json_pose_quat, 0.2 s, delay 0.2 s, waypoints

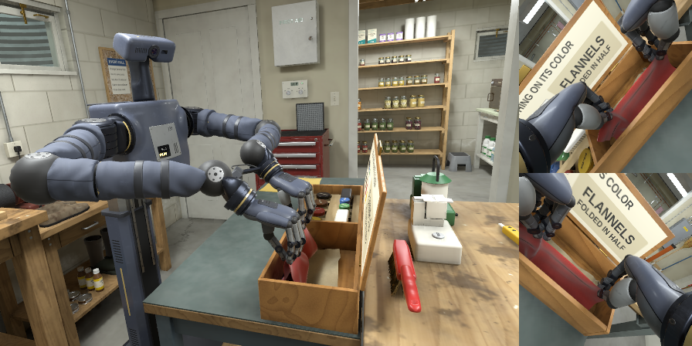R 645 -271 101, 21 2 -98, 93 31 21, 0, tips 15 34 124, 21 47 125, 6 50 126, -13 47 122, -27 49 109. L 620 -113 100, 21 3 -98, -95 23 -20, 0, tips 16 -43 124, 22 -54 127, 3 -48 126, -12 -47 122, -28 -49 110. Base. Camera 865 -845 432, -42 87 -25, 91 42 -7
{"right": {"position": [0.645, -0.271, 0.101], "rotation": [0.079, 0.583, 0.805, 0.072], "gripper": 0.000, "thumb": [0.015, 0.034, 0.124], "index": [0.021, 0.047, 0.125], "middle": [0.006, 0.050, 0.126], "ring": [-0.013, 0.047, 0.122], "little": [-0.027, 0.049, 0.109]}, "left": {"position": [0.620, -0.113, 0.100], "rotation": [0.091, -0.620, 0.778, -0.056], "gripper": 0.000, "thumb": [0.016, -0.043, 0.124], "index": [0.022, -0.054, 0.127], "middle": [0.003, -0.048, 0.126], "ring": [-0.012, -0.047, 0.122], "little": [-0.028, -0.049, 0.110]}, "base": [0.000, 0.000, 0.000]}

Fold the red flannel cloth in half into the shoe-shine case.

{"right": {"position": [0.660, -0.270, 0.089], "rotation": [0.076, 0.584, 0.806, 0.068], "thumb": [0.019, 0.069, 0.107], "index": [0.018, 0.028, 0.115], "middle": [0.005, 0.039, 0.120], "little": [-0.027, 0.050, 0.110]}, "left": {"position": [0.634, -0.110, 0.089], "rotation": [0.085, -0.620, 0.778, -0.053], "thumb": [0.020, -0.077, 0.105], "index": [0.019, -0.029, 0.115], "middle": [0.006, -0.037, 0.120]}}
